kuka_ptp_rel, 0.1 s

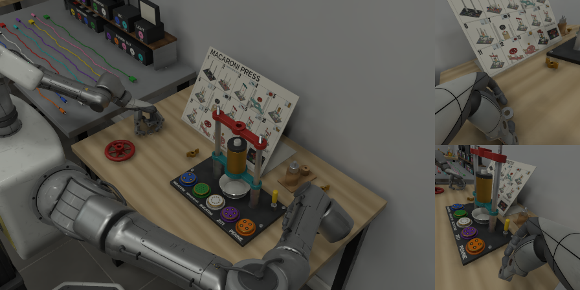R joints 38 89 -49 103 126 -48 -23, 538 -421 873, -23 31 -92, 80 60 0, 0, tips 18 42 122, 19 59 123, 7 47 74, -11 44 66. L joints 34 70 -61 115 53 -31 51, 577 251 763, -11 -37 -92, -95 30 0, 21, tips 15 -24 121, 17 -77 123, 7 -47 81, -11 -43 71. Torso joints 663. Base. Camera -134 -847 1869, 52 53 -67, 73 -68 2

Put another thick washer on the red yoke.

R: PTP_REL {A1 -2.38, A2 -0.09, A3 0.28, A4 -1.31, A5 1.08, A6 0.74, A7 -2.83}
R: GRIP(20.7)
R: SET_thumb({thumb_x -0.3, thumb_y -2.8, thumb_z -0.1})
R: SET_index({index_x -0.4, index_y 3.7, index_z -0.2})
L: GRIP(22.3)
